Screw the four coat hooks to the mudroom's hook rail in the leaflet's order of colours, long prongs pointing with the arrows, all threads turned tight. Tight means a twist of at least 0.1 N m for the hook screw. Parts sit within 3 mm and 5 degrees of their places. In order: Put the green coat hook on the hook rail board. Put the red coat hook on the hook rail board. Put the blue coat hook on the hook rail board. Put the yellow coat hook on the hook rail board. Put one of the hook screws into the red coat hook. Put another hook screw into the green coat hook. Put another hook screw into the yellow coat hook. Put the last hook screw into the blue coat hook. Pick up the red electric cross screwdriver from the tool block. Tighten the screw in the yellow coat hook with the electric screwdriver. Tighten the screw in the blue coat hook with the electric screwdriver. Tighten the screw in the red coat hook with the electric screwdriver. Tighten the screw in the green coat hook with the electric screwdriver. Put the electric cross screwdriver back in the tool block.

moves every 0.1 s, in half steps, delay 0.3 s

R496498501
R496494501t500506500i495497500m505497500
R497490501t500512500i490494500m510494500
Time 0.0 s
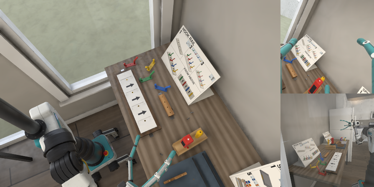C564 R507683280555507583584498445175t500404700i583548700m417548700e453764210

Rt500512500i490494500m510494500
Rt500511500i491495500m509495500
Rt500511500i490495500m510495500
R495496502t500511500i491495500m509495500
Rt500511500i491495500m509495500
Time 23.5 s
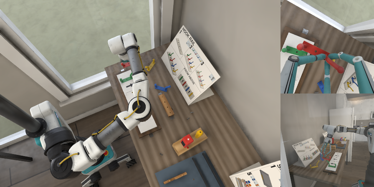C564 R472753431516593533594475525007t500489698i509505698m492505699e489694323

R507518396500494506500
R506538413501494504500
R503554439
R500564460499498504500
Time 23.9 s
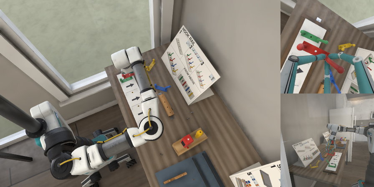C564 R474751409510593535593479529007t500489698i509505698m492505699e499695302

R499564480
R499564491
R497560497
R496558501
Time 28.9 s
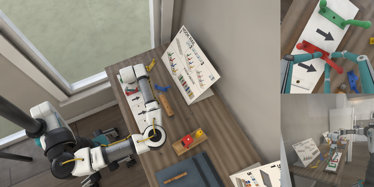C564 R475782396507598520592486537031t500476699i518511699m482510699e501709298

R486432493499506497500
R499410491499514496500
R530412494499528496500
R571438498500540494500
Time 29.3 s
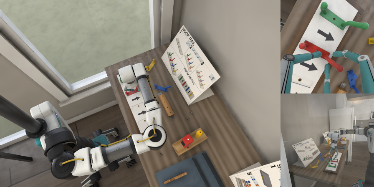C564 R474778396507598520592486537034t500477700i520512700m480511699e501708298

R602466505501550492500
R616486508501554490500
R622492510504554489500
R622494510507552487500
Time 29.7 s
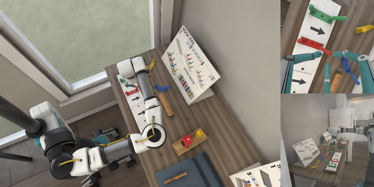C564 R482765395513597518597483520034t500477700i520512700m480511699e501700298

R620498509507552487500
R618504508509550486500
R599512508508544488500
R572524507506530489500
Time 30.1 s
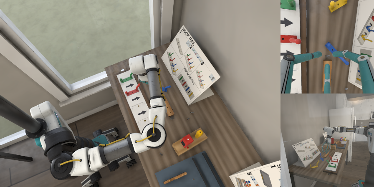C564 R504764396524596514597477487034t500477700i520512700m480511699e501698298

R539524503505518493500
R516516502
hold
hold
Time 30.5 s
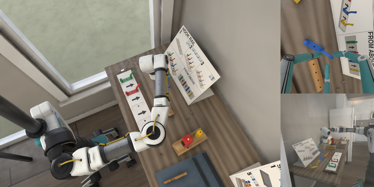C564 R522767397533594511589473463034t500477700i520512700m480511699e501698299

hold
R495514502
R495532502
R495550502
R497558501
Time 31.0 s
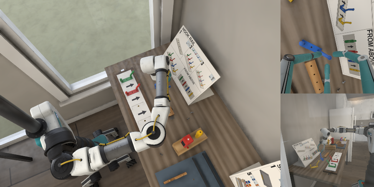C564 R523768397535593511588472461034t500477700i520512700m480511699e501699300

R496562499
R496560501500500500500
R496552501
R497540501
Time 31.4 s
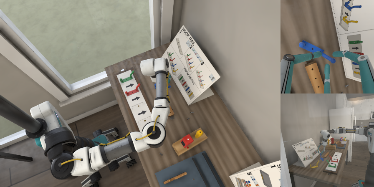C564 R523777397535593511588472461034t500477700i520512700m480511699e501704300

R498524499
R498510499
hold
hold
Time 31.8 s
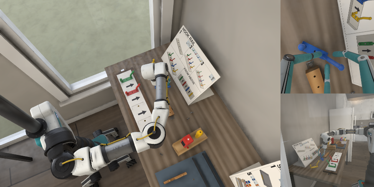C564 R523786397534593511588472461034t500477700i520512700m480511699e500708300

Rt500504500i497498500m502499501
Rt500509500i492495500m506496501
Rt500512500i489494500m510494500
Rt500504499i496498499m504498499
Rt500508497i491495496m510494496
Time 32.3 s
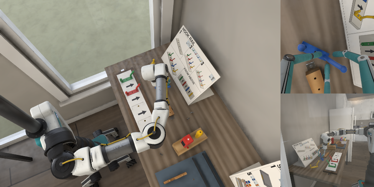C564 R523787397534593511588472461032t500478700i519511700m481511699e500709300

Rt500503500i498498500m503498500
Rt500505499i494496499m505497499
Rt500509497i488493496m511494496
R497496501t500513494i483490492m517491492
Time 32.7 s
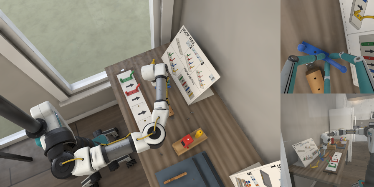C564 R523787397534593511588472461012t500488699i510506698m489506698e500709300

R497478501t500512495
R497458501t500511496
R497444501i484492493
R496442499
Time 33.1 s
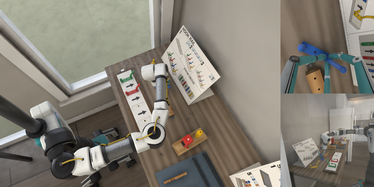C564 R523787397534593511588472461008t500491698i509505699m490506699e500709300

R496442499
R496444499
R496460501
hold
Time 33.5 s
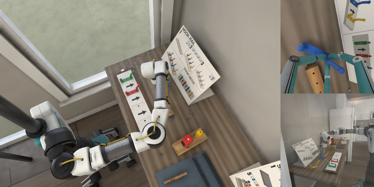C564 R523780397534593511588472461007t500491698i508505698m491506698e501705300

hold
Ri484493493m515490493
hold
R494496498499498502500
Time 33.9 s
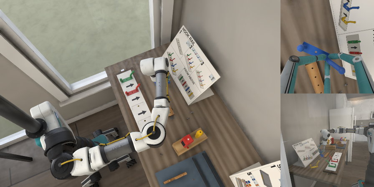C564 R523772397534593511588472461007t500491698i508505698m491506698e501701300

R474492482499486504500
R450488463500472506500
R422482440501456509500
R406480426503446510500
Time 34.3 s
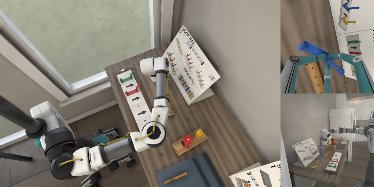C564 R523772397534593511588473461007t500491698i508505698m490505698e501701300

R395480420505440510500
R393482419507438509500
R395486420507438509500
R401498426508442507500e500516394
